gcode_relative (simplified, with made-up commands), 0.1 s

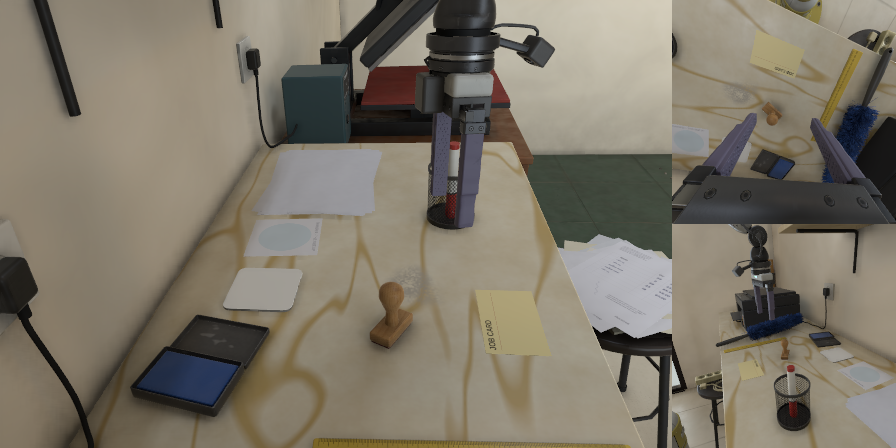R 447 1 192, 3 10 -99, -24 97 9, 80. Camera 493 534 467, 13 -86 -50, -99 -12 -6

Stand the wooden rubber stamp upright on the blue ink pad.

G91 G1 X3.9 Y-1.3 Z-5.6 A1.4 B-0.7 C3.5 S80.0
